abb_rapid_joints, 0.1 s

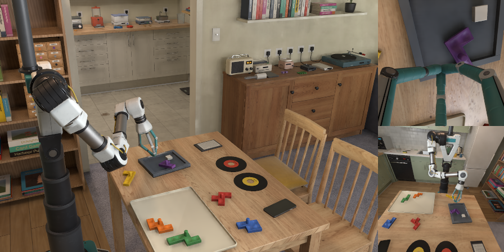R joints 31 0 -62 96 11 -107 96, 509 87 852, 27 -9 -96, 80 -53 27, 0, tips 0 -5 199, 4 3 200, -5 3 199. Torso joints 457. Base. Camera -83 -1589 1802, 39 82 -41, 90 -43 0
MoveAbsJ [30.9,0.0,-62.1,95.9,11.1,-107.1,96.0], vmax, fine, tool0;
g_MoveTo 0.0;
Set_thumb [0.0,-4.6,198.7];
Set_index [3.5,2.5,199.7];
Set_middle [-4.6,2.6,199.4];
Set_torso [457.2];
Set_base [0.0,0.0,0.0];

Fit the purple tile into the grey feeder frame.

MoveAbsJ [31.7,1.2,-61.2,97.6,12.0,-106.2,93.8], vmax, fine, tool0;
g_MoveTo 2.4;
Set_thumb [0.0,0.4,195.7];
Set_index [-6.5,-3.5,193.7];
Set_middle [4.4,-2.4,194.4];
Set_base [0.0,-0.1,0.0];
